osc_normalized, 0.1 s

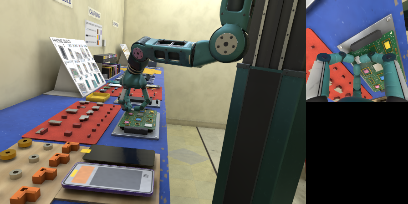R 251 -275 22, 0 0 -100, -10 99 0, 16, tips 0 -17 136, 14 8 136, -15 8 136. Base. Camera 474 457 262, -38 -89 -25, -93 37 9

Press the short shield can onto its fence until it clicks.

[0.002, -0.006, 0.027, 0.000, 0.000, 0.000, 0.76, 0.000, 0.000, 0.000, -0.006, 0.000, -0.005, 0.000, 0.000, 0.000, 0.000, 0.000, 0.000]
